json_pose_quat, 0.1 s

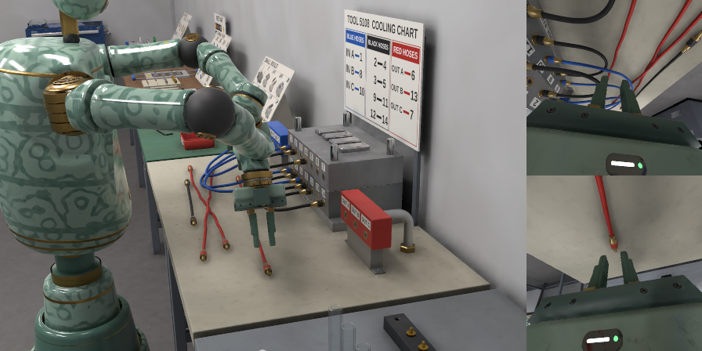R 424 -308 67, -2 -43 -90, 100 -7 1, 23. L 464 39 136, 2 42 -91, -100 4 0, 23. Base. Camera 129 -1578 656, 22 92 -32, 97 -24 -4
{"right": {"position": [0.424, -0.308, 0.067], "rotation": [0.153, 0.714, 0.665, -0.159], "gripper": 0.023}, "left": {"position": [0.464, 0.039, 0.136], "rotation": [0.156, -0.676, 0.706, 0.146], "gripper": 0.023}, "base": [0.000, 0.000, 0.000]}

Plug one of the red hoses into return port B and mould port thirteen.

{"right": {"position": [0.420, -0.315, 0.064], "rotation": [0.148, 0.726, 0.651, -0.166]}, "left": {"position": [0.461, 0.036, 0.134], "rotation": [0.153, -0.687, 0.694, 0.150]}}
